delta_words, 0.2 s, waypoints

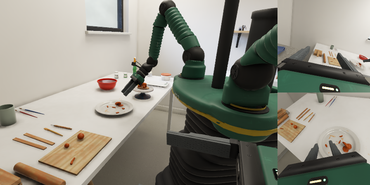R -81 352 1058, -65 73 -22, -33 0 94, 44. L 39 174 209, -90 7 43, 43 -7 90, 110. Base. Camera 496, 1 31 95, 100 -2 0

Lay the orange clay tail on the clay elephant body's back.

R left 21 down 9 near 54 ccw 9 close 3 L right 0 B500500500
